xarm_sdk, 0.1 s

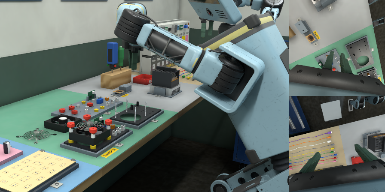R 376 -480 273, 0 0 -100, 0 100 0, 110. L 526 45 168, 0 1 -100, -77 63 0, 21. Base. Camera -185 1335 470, 43 -86 -28, -89 -46 4
right.set_servo_cartesian([375.9, -480.0, 272.9, 180.0, 0.1, -180.0])
right.set_gripper_position(850)
left.set_servo_cartesian([525.9, 44.8, 167.6, 179.8, 0.2, -129.3])
left.set_gripper_position(165)
base.move(0.0, 0.0, 0.0)

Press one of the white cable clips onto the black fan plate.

right.set_servo_cartesian([376.0, -480.0, 273.0, 180.0, 0.1, -180.0])
left.set_servo_cartesian([553.2, 71.4, 120.6, 180.2, 0.0, -107.8])
